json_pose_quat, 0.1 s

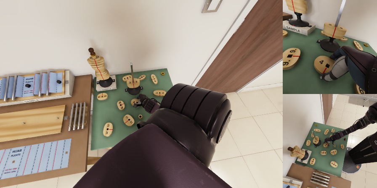R 335 -289 12, 33 27 -91, 62 -78 0, 36, tips 13 6 105, 13 72 108, 5 37 58, -8 34 52, -17 33 47. Base. Head -49 61. Camera 92 -52 730, 32 -37 -87, -76 -65 0
{"arm": {"position": [0.335, -0.289, 0.012], "rotation": [0.073, -0.922, -0.322, -0.204], "gripper": 0.036, "thumb": [0.013, 0.006, 0.105], "index": [0.013, 0.072, 0.108], "middle": [0.005, 0.037, 0.058], "ring": [-0.008, 0.034, 0.052], "little": [-0.017, 0.033, 0.047]}, "base": [0.000, 0.000, 0.000], "head": [-0.858, 1.058]}

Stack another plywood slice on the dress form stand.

{"arm": {"position": [0.336, -0.290, 0.013], "gripper": 0.021, "thumb": [0.013, 0.018, 0.105], "index": [0.013, 0.065, 0.108], "middle": [0.005, 0.037, 0.055], "ring": [-0.008, 0.034, 0.051], "little": [-0.017, 0.033, 0.045]}, "head": [-0.857, 1.058]}
